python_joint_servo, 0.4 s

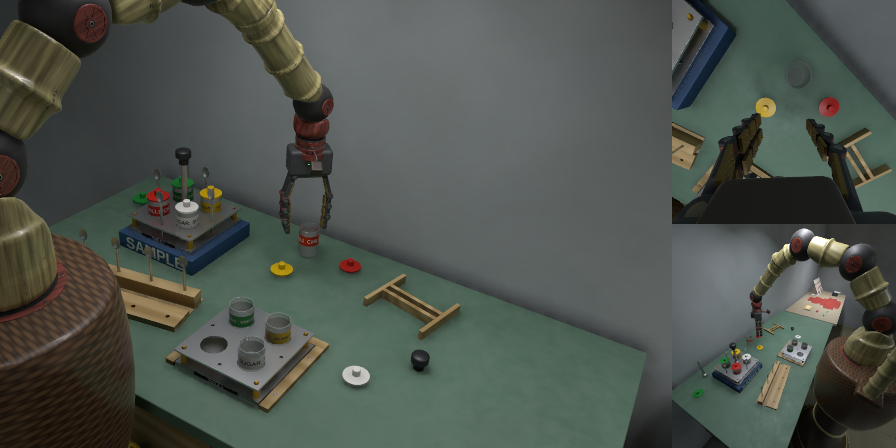R joints -1 43 26 70 0 41 -52, 716 17 137, 0 0 -100, 81 -59 0, 72. Torso joints 384. Base. Camera -297 -838 896, 69 52 -50, 64 -77 8
arm.servo_j([-0.025, 0.745, 0.458, 1.214, -0.003, 0.723, -0.911])
arm.gripper.move(0.072)
torso.move(0.384)
base.move(0.000, 0.000, 0.000)

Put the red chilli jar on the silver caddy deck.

arm.servo_j([-0.073, 0.928, 0.370, 1.010, 0.001, 0.824, -0.867])
